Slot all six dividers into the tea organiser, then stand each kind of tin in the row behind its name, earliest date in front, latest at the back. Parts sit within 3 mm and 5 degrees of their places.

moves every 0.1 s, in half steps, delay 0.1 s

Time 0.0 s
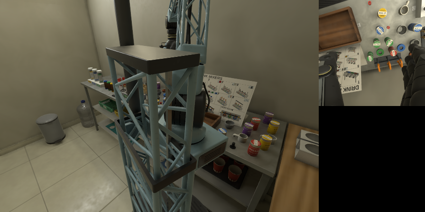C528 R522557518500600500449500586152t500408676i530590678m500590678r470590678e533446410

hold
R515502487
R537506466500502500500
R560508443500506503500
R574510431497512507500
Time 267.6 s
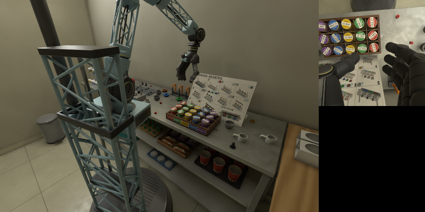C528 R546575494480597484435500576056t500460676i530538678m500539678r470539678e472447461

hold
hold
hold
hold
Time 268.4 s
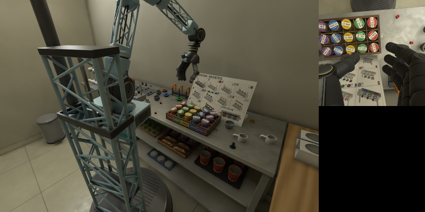C528 R546575494480597484436500576056t500460676i530538678m500539678r470539678e472447461

done
